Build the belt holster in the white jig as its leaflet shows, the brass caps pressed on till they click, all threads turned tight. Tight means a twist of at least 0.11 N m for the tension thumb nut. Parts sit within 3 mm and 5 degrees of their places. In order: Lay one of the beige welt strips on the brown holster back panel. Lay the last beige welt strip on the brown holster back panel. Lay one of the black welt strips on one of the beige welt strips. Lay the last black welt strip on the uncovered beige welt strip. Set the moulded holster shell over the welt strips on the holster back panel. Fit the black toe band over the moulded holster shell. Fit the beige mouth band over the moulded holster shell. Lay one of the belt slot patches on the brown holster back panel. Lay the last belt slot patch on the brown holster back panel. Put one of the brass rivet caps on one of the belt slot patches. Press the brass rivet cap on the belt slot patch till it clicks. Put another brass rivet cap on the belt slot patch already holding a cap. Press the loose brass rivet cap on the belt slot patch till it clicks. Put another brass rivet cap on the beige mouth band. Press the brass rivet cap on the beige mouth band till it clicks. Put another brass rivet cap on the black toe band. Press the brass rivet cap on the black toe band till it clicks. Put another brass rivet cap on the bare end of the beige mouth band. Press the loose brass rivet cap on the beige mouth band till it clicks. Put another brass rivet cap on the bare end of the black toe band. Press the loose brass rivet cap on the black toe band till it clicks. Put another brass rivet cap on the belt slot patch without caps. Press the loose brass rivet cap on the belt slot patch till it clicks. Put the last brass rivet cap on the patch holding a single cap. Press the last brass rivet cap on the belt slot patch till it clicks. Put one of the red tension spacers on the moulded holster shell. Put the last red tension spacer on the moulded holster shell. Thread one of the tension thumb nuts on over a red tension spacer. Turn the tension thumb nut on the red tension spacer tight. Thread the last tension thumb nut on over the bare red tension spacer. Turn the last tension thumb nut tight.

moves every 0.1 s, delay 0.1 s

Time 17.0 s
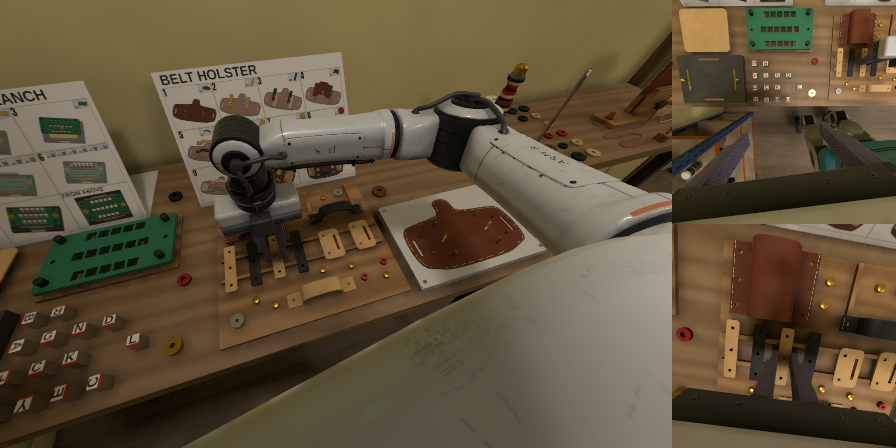C552 R471618318500600500595500531021e546552328 L409546249500600500590500544128e380512189 E475552

R508471502
R522470504
R539478506
R553490508
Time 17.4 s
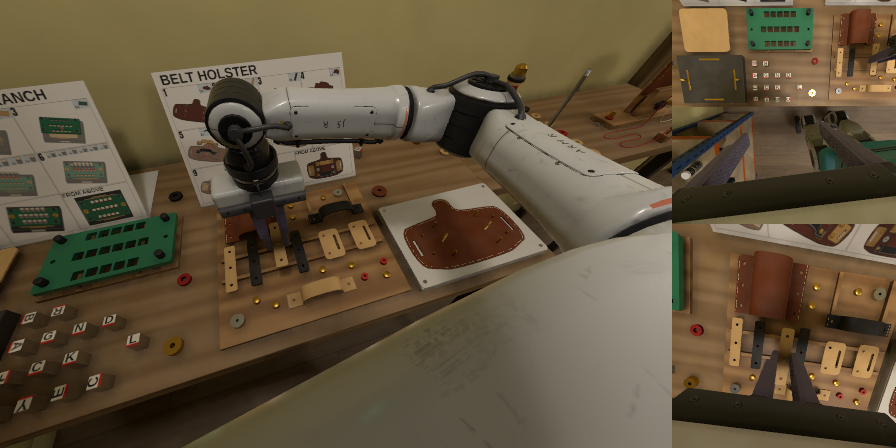C552 R476606319499600500595500532021e551546329 L409546249500600500590500544128e380512189 E475552

R560498508
R562500509
R563501509
R563501509
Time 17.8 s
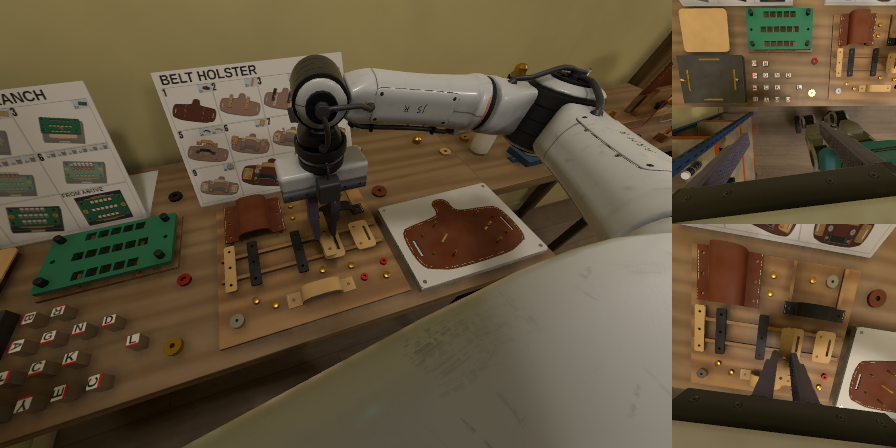C552 R501603323499600500595501531021e576545328 L409546249500600500590500544128e379512189 E475552

R562501510
R562501510
R562500509
R562500509500501499500
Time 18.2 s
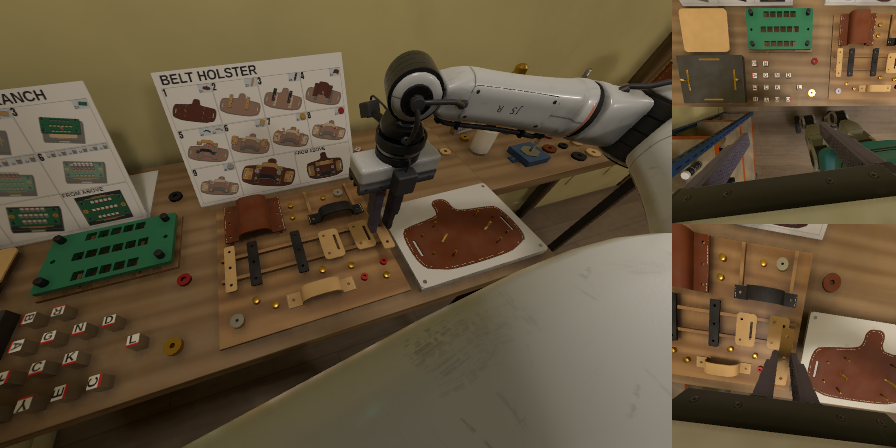C552 R528603328499600500595501531021e603544317 L409546249500600500590500544128e379512189 E475552

R562500509
R562500510
R563500510
R562500510
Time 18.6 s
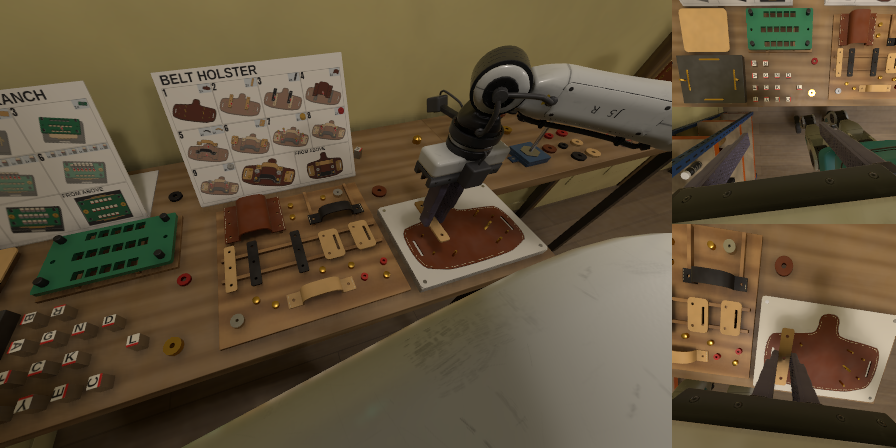C552 R552603331499600500595501531021e623539298 L409546249500600500590500544128e379512189 E475552

R560501509
R557502509e514493468
R545507507e509497476
R526513504
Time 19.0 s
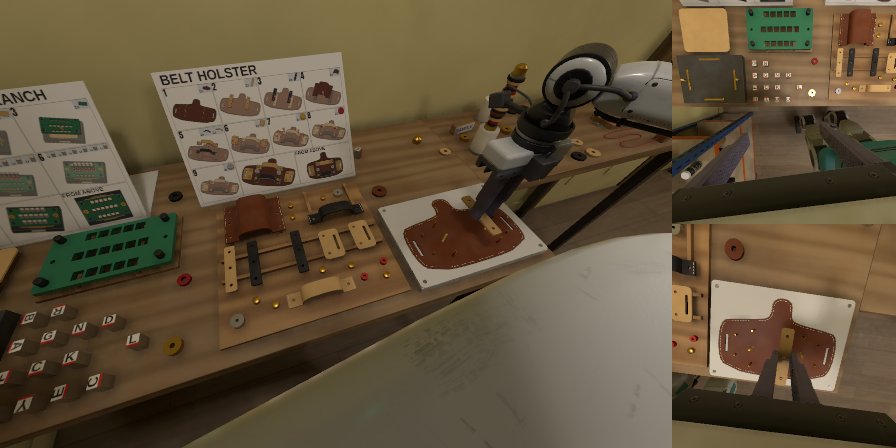C552 R579604336499600500595501531021e633535280 L409546249500600500590500544128e379512189 E475552

R511513501
R503508501
R500504501
hold
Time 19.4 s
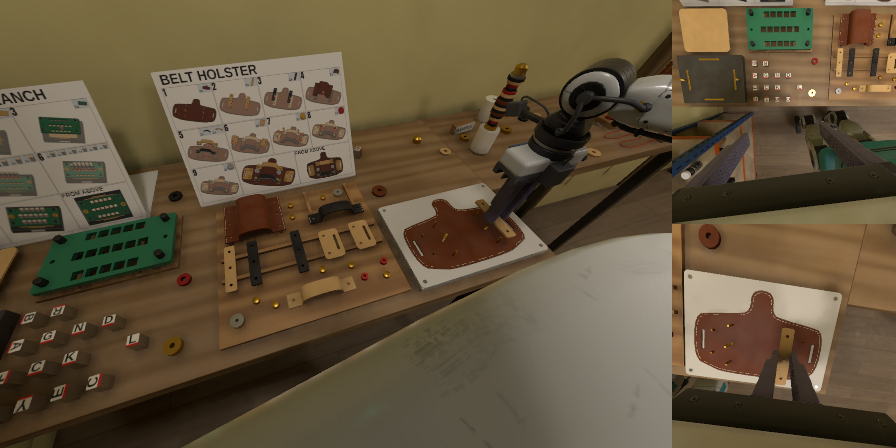C552 R589608337500600500595500531021e634534277 L409546249500600500590500544128e380512189 E475552

hold
hold
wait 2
R500502499
R499505499
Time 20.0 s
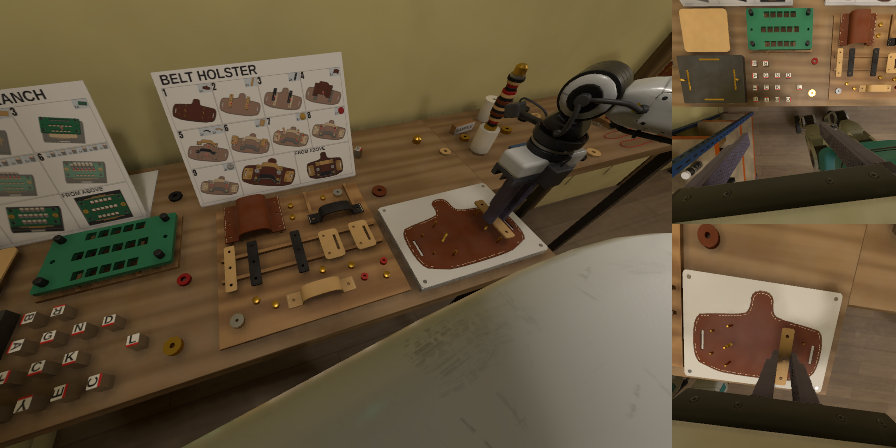C552 R589609337500600500595500531021e634534277 L409546249500600500590500544128e380512189 E475552

R499510499
R500514500500499500500
R500516500
R500515500
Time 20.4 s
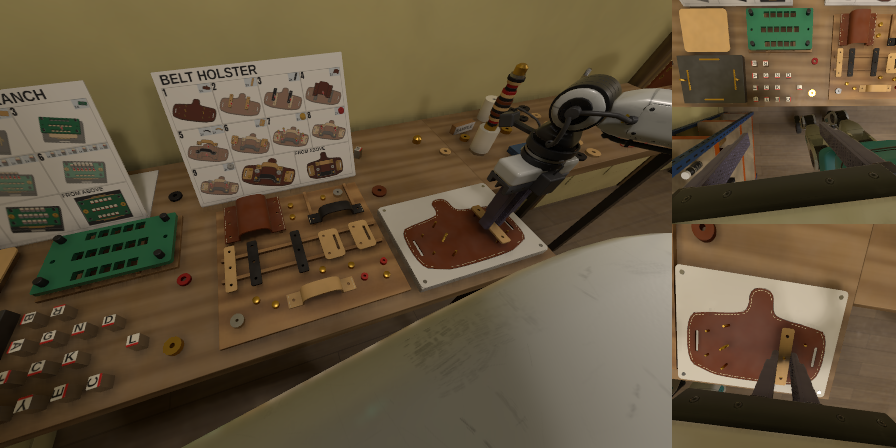C552 R589613337500600500595500531021e634534278 L409546249500600500590500544128e380512189 E475552

R500510500
R500505500
hold
hold
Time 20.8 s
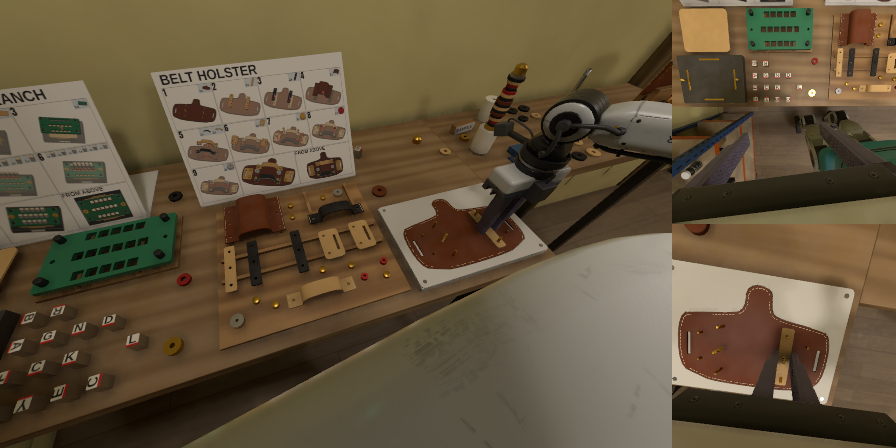C552 R589618337500600500595500531021e634534278 L409546249500600500590500544128e380512189 E475552

hold
R500500500500500500515
hold
hold
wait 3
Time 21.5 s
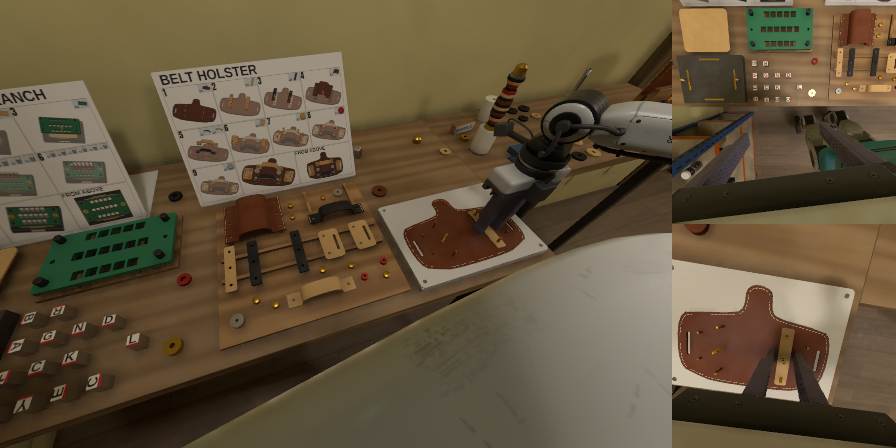C552 R589618337500600500595500531036e634534278 L409546249500600500590500544128e380512189 E475552

R500498500
R500494500
R499486500
R499477500
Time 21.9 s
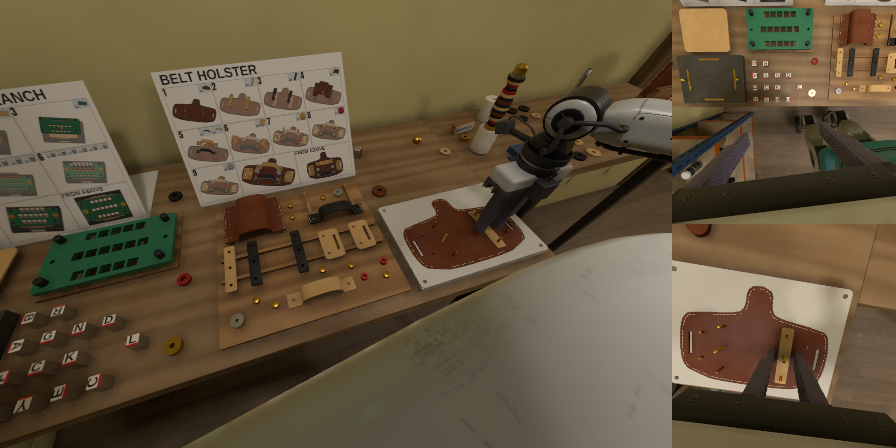C552 R589616337500600500595500531036e634534278 L409546249500600500590500544128e380512189 E475552

R492472499
R477473496
R461481493
R448491491
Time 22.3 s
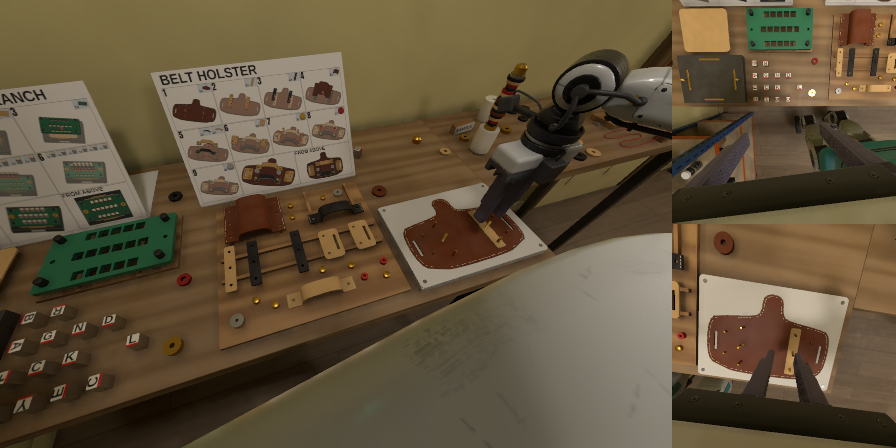C552 R584605336500600501595500531036e633534279 L409546249500600500590500544128e379512189 E475552

R441498490
R439501489
R439501489e469510547
R439500489
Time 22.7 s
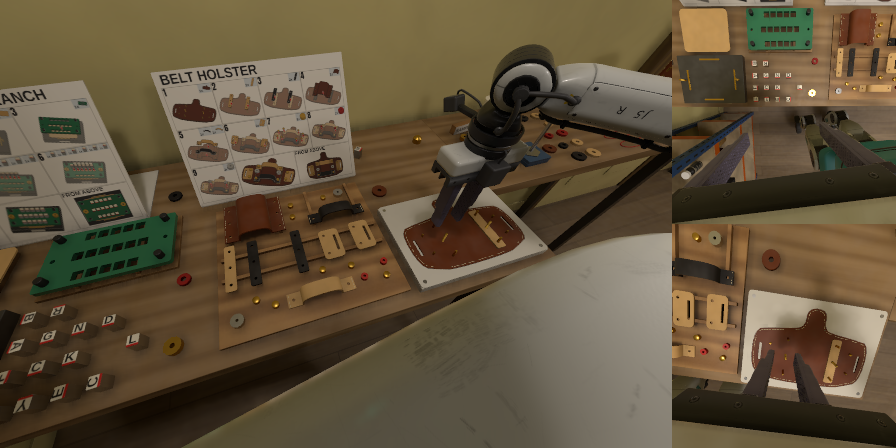C552 R556603331500600500595500532036e625539295 L409546249500600500590500544128e380512189 E475552

R439500489
R439501489
R439500490
R439500489e444505533
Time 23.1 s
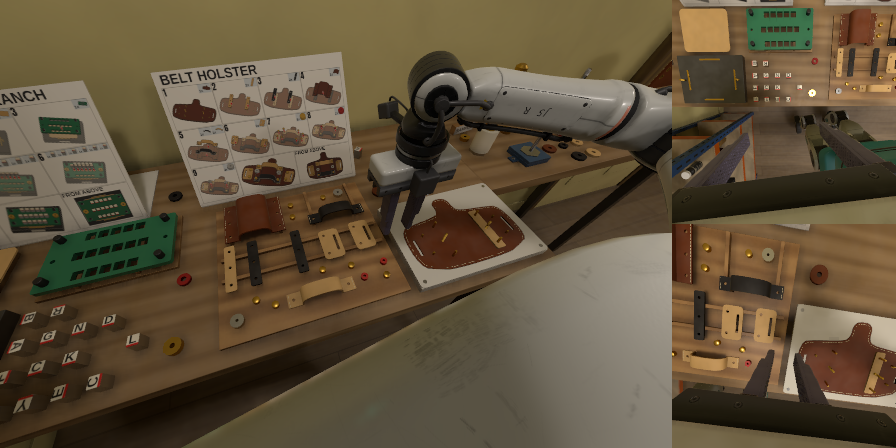C552 R530603326501600500595499531036e606543315 L409546249500600500590500544128e380512189 E475552

R439500488e440501528
R439500489500501501500e439501522
R439500489e439505515
R439500489500500501500e439502510
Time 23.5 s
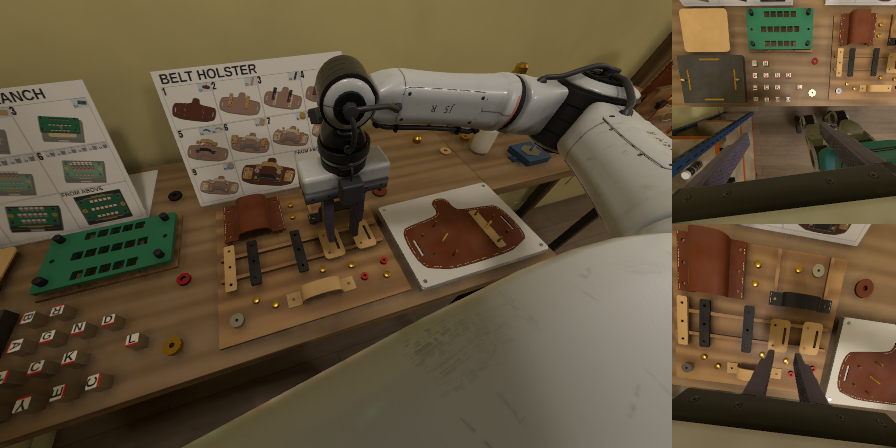C552 R503603321501600500595499530036e580544328 L409545249500600500590500544128e380512189 E475552

R439500489e440499505
R439500490e439500499
R439499490
R439500489
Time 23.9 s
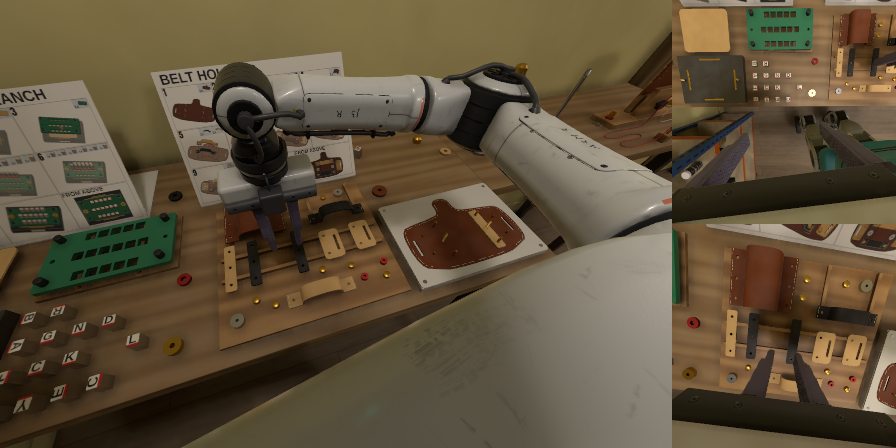C552 R476603316501600500595499530036e552545330 L409546249500600500590500544128e380512189 E475552

R441503490
R446508491
R461514494
R481518498
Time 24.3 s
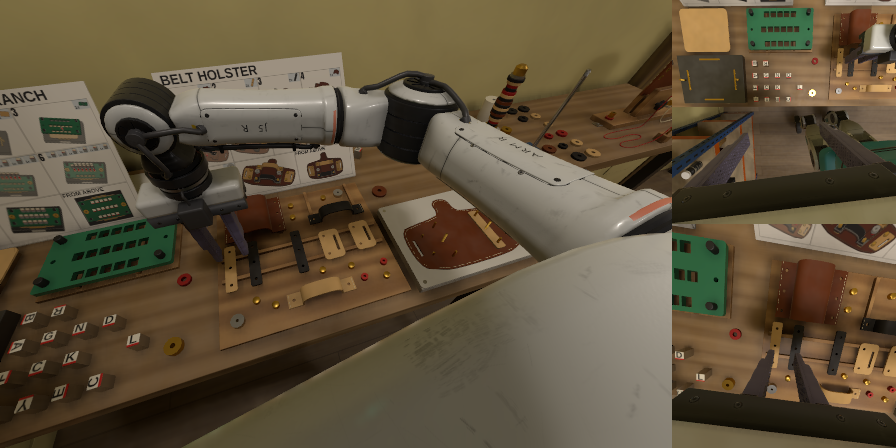C552 R452606311501600499595499531036e528544323 L409546249500600500590500544128e380512189 E475552

R494516500
R499510501
R500505501
hold
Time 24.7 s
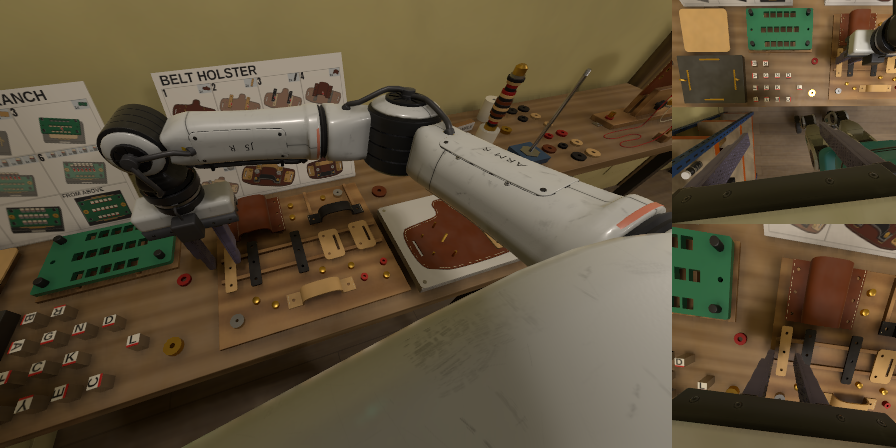C552 R449611311500600500595500531036e523547320 L409546249500600500590500544128e379512189 E475552

hold
hold
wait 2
R500502500
R500505500
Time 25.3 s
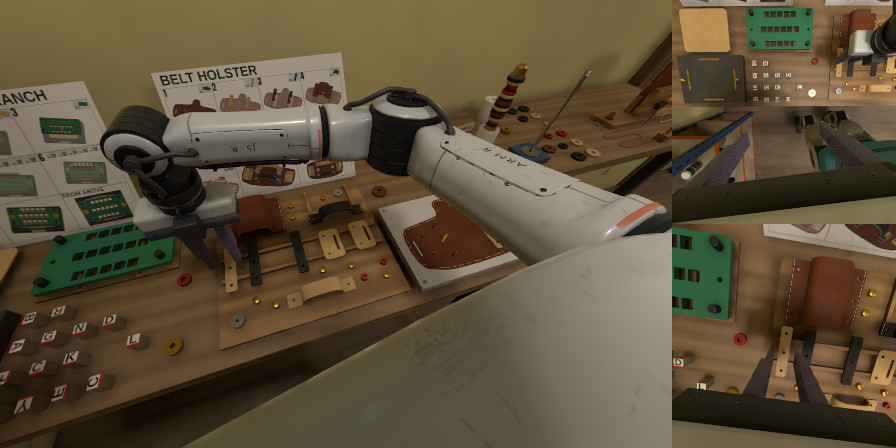C552 R449611311500600500595500531036e524547320 L409546249500600500590500544128e379512189 E475552

R500509500
R500513500
R500514500
R500512500
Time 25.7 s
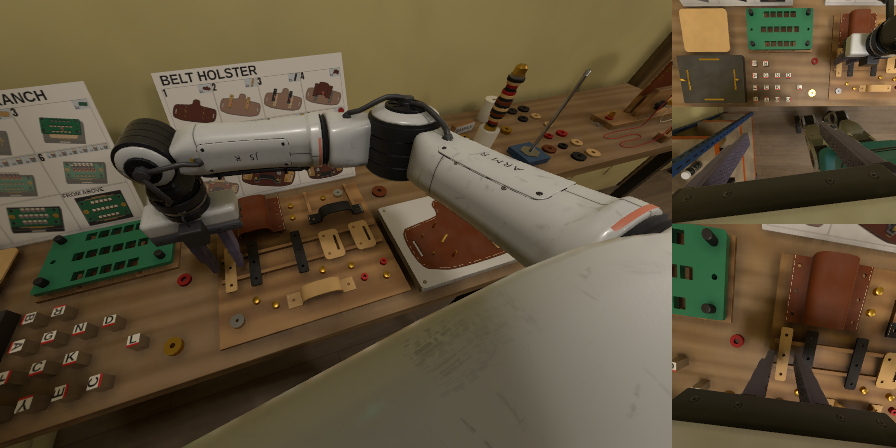C552 R449616311500600500595500531036e524549320 L409546249500600500590500544128e379512189 E475552

R500507500
R500504499
hold
R500500500
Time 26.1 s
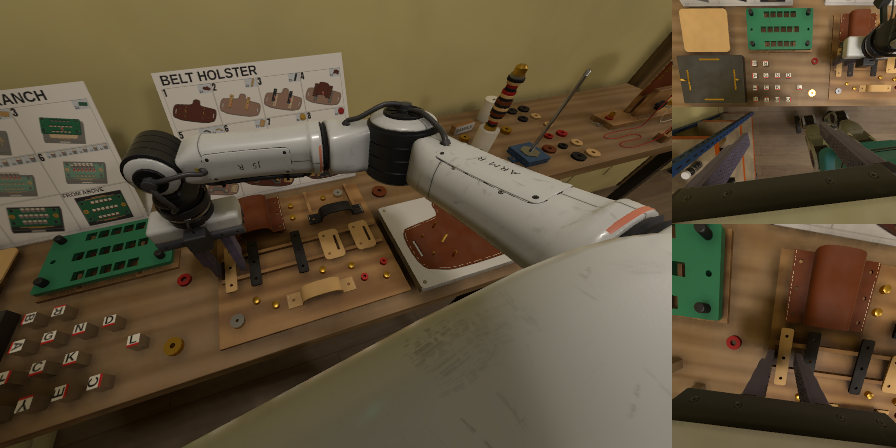C552 R449619311500600500595500531036e524551320 L409546249500600500590500544128e379512189 E475552

hold
hold
R500500500500500500464
hold
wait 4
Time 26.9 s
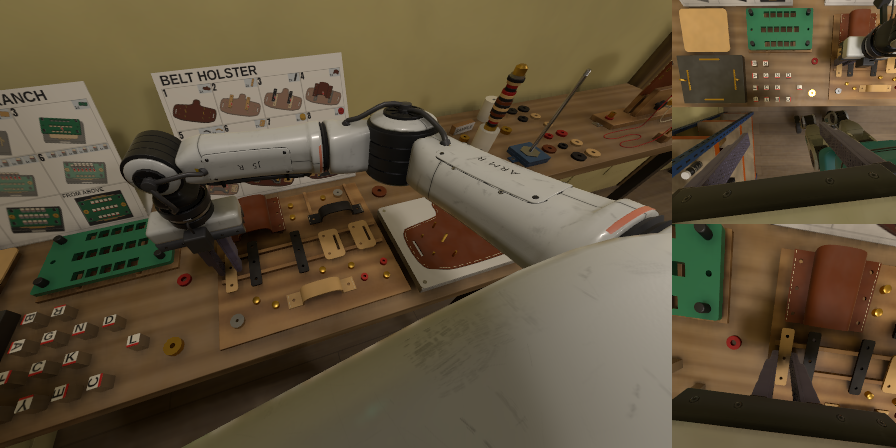C552 R449619311500600500595500531021e524551320 L409546249500600500590500544128e380512189 E475552

R500499500
R500496500
R500491500
R500482500
R502473501
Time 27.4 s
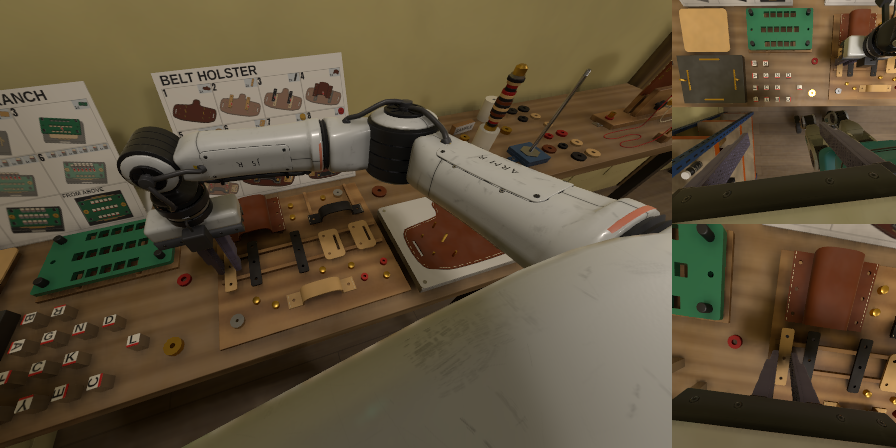C552 R449617311500600500595500531021e524550320 L409546249500600500590500544128e380512189 E475552

R513469502
R527472504
R543483507
R555494508
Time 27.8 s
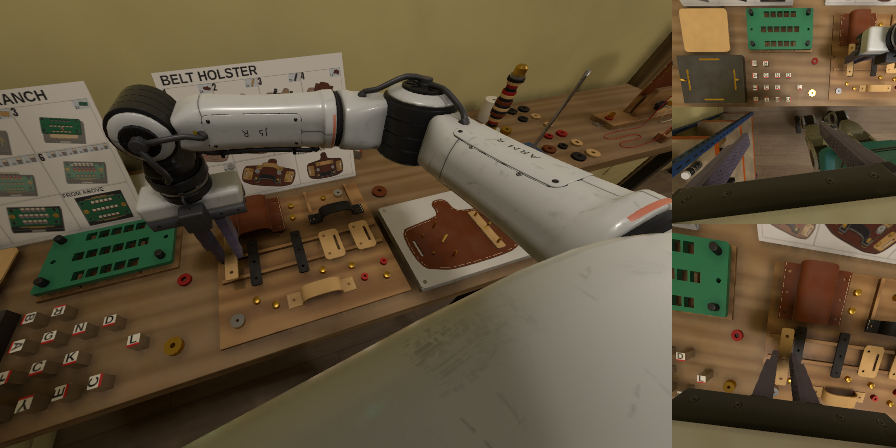C552 R455605312499600500595501531021e529545324 L409546249500600500590500544128e380512189 E475552

R560500508
R561501508
R562501509
R562501509
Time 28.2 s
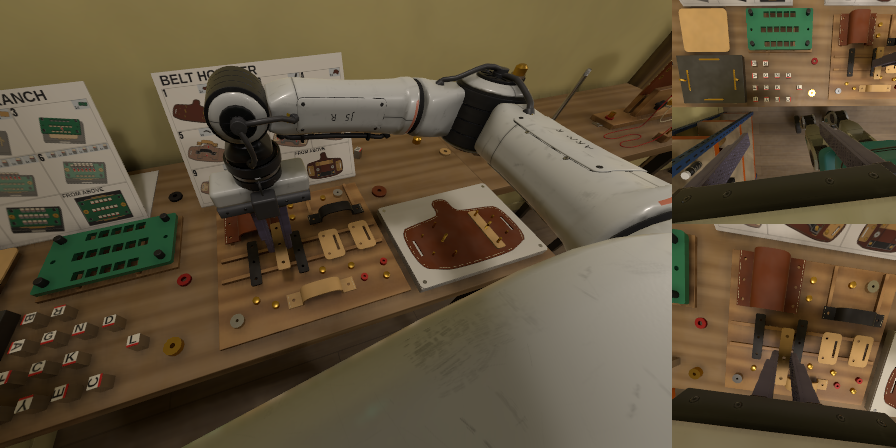C552 R480603316499600501595501531021e554545330 L409546249500600500590500544128e379512189 E475552

R562501509
R561501508
R561501508
R561501509
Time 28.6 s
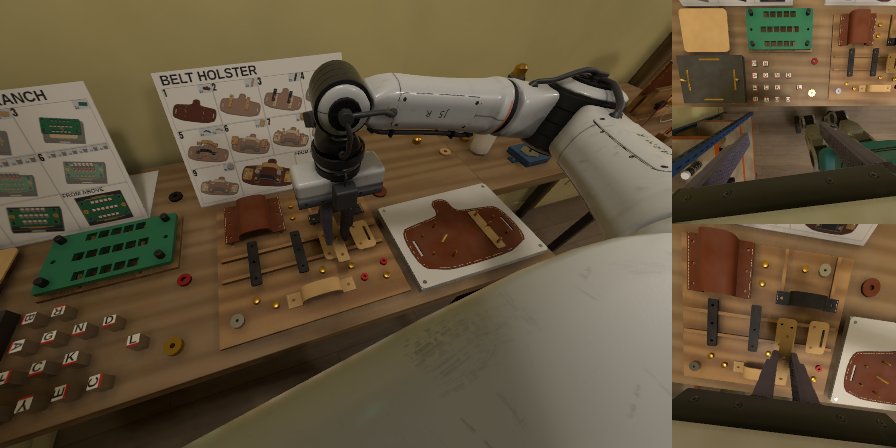C552 R506603320499600500595501531021e581545327 L409546249500600500590500544128e379512189 E475552

R561500509
R561500509
R561500509
R561501509
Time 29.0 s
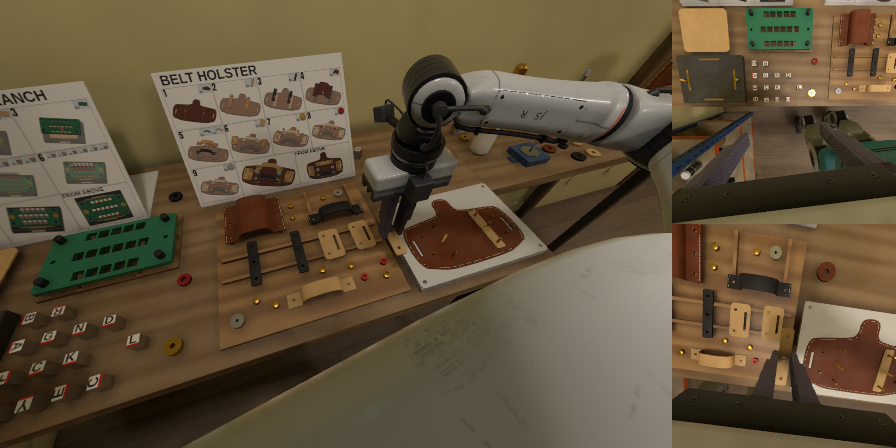C552 R530603324499600500595501531021e608543314 L409546249500600500590500544128e379512189 E475552

R557502508
R550504507
R533509505500500499500
R516514503
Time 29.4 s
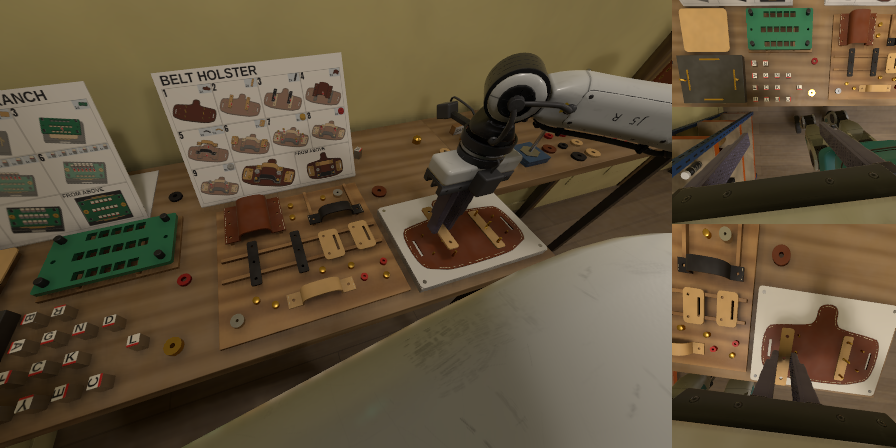C552 R558604328499600500595501531021e626538295 L409546249500600500590500544128e379512189 E475552

R506511501
R501506500
hold
hold
